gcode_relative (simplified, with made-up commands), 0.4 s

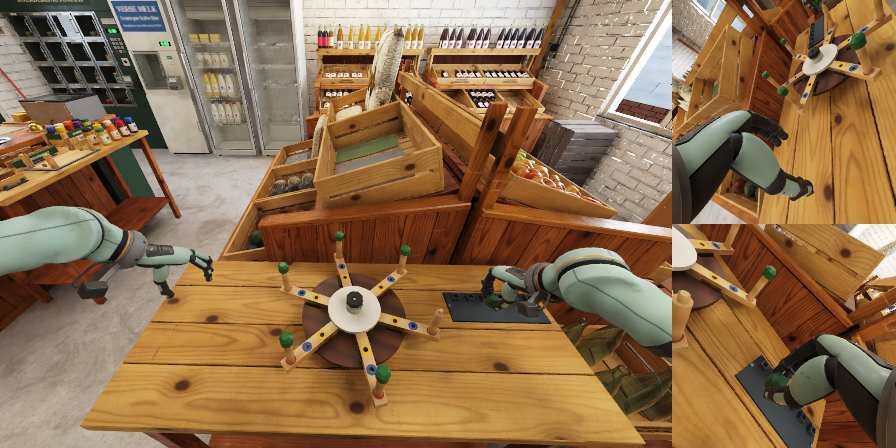R 459 -329 963, 0 -1 -100, 98 18 0, 16, tips 14 24 105, 17 53 106, 3 52 106. L 452 303 1012, 0 0 -100, -63 77 0, 58, tips 13 -3 105, 18 -75 105, 3 -75 105. Base. Head 1 32. Camera 133 1 1413, 79 1 -61, 1 -100 0

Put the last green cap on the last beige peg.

T1 G91 G1 X-27.6 Y91.0 Z36.1 A-0.1 B0.0 C21.7 S1.8
T2 G91 G1 X-0.1 Y0.3 Z-0.1 A0.0 B0.0 C0.0 S59.0
